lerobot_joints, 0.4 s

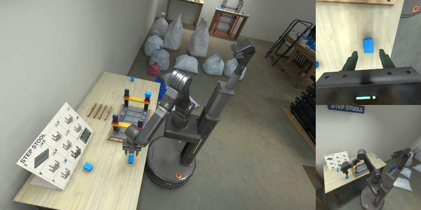R joints -59 42 87 0 51 142, 375 395 96, 0 0 -100, -99 -12 0, 56. Torso joints 410. Base. Camera 295 918 1047, -2 -73 -68, -98 -12 16
{"j1.pos": -58.7, "j2.pos": 41.8, "j3.pos": 86.7, "j4.pos": 0.2, "j5.pos": 51.4, "j6.pos": 141.5, "grip.pos": 51, "t1.pos": 409.9, "forward.pos": 0.0, "left.pos": 0.0, "turn_left.pos": 0.0}

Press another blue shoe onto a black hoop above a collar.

{"j1.pos": -58.9, "j2.pos": 47.6, "j3.pos": 87.8, "j4.pos": 0.2, "j5.pos": 44.7, "j6.pos": 141.7, "grip.pos": 51, "t1.pos": 409.9, "forward.pos": 0.0, "left.pos": 0.0, "turn_left.pos": 0.0}
